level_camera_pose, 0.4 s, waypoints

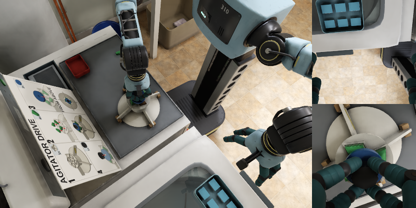R -36 746 393, 0 100 0, 98 0 19, 6, tips 19 -10 129, 19 12 130, -19 8 129, -19 -6 130. L 271 583 127, 0 100 0, -51 0 86, 112, tips 19 66 131, 19 -66 131, -19 -66 131, -19 66 131. Base. Camera 882, 4 90 43, 100 -4 0
R491687348500600500598500519006t500500500i500500500m500500500r500500500 L568646282500600500449500586112t500500500i500500500m500500500r500500500 B500500500

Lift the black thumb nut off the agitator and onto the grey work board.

R491686349500600500533500594000t499508496i500485493m500488494r500516491
